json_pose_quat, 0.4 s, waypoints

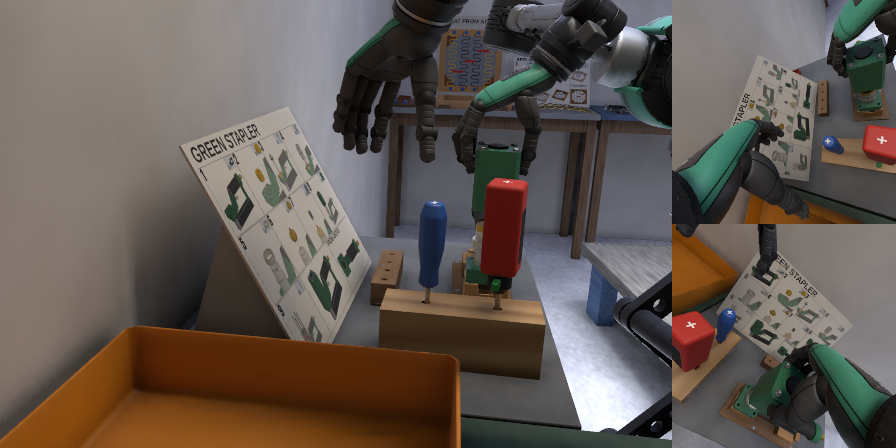R 470 57 1019, 0 -1 -100, 96 -29 0, 52, tips 15 14 124, 21 81 126, 4 80 126, -13 80 122, -27 76 109. L 643 210 1068, 4 9 -99, -32 95 8, 96, tips 15 12 123, 21 -104 124, 4 -106 125, -12 -106 122, -28 -104 103. Base. Camera 805 917 1186, -13 -95 -27, -99 13 2
{"right": {"position": [0.470, 0.057, 1.019], "rotation": [0.003, 0.804, 0.595, -0.001], "gripper": 0.052, "thumb": [0.015, 0.014, 0.124], "index": [0.021, 0.081, 0.126], "middle": [0.004, 0.080, 0.126], "ring": [-0.013, 0.080, 0.122], "little": [-0.027, 0.076, 0.109]}, "left": {"position": [0.643, 0.210, 1.068], "rotation": [0.026, -0.160, 0.986, 0.043], "gripper": 0.096, "thumb": [0.015, 0.012, 0.123], "index": [0.021, -0.104, 0.124], "middle": [0.004, -0.106, 0.125], "ring": [-0.012, -0.106, 0.122], "little": [-0.028, -0.104, 0.103]}, "base": [0.000, 0.000, 0.000]}

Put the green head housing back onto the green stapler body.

{"right": {"position": [0.472, 0.058, 0.993], "rotation": [0.000, 0.794, 0.608, -0.005], "gripper": 0.037, "thumb": [0.017, 0.048, 0.115], "index": [0.021, 0.062, 0.122], "middle": [0.004, 0.069, 0.124], "ring": [-0.012, 0.075, 0.121]}, "left": {"position": [0.643, 0.210, 1.069], "gripper": 0.077, "thumb": [0.015, -0.001, 0.124], "index": [0.021, -0.092, 0.125], "middle": [0.004, -0.093, 0.125], "ring": [-0.012, -0.092, 0.122], "little": [-0.028, -0.096, 0.106]}}
